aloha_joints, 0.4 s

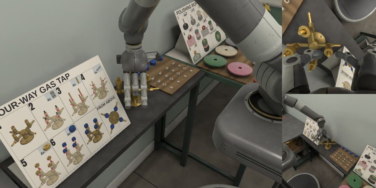R joints -46 41 -54 115 -119 -57 29, 544 27 116, 0 1 -100, -67 74 1, 36, tips 0 -31 157, 30 121 161, 0 29 160, -30 124 157. Torso joints 755. Base. Camera 8 666 727, 49 -62 -61, -79 -62 0
[-0.809, 0.724, -0.941, 2.005, -2.069, -0.987, 0.498, 0.24, 0.000, -0.031, 0.157, 0.030, 0.121, 0.161, 0.000, 0.029, 0.160, -0.030, 0.124, 0.157, 0.755, 0.000, 0.000, 0.000]

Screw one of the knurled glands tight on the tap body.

[-0.851, 0.655, -0.995, 1.992, -2.138, -1.051, 0.502, 0.25, 0.000, -0.032, 0.157, 0.030, 0.125, 0.157, 0.000, 0.030, 0.160, -0.030, 0.124, 0.158, 0.755, 0.000, 0.000, 0.000]
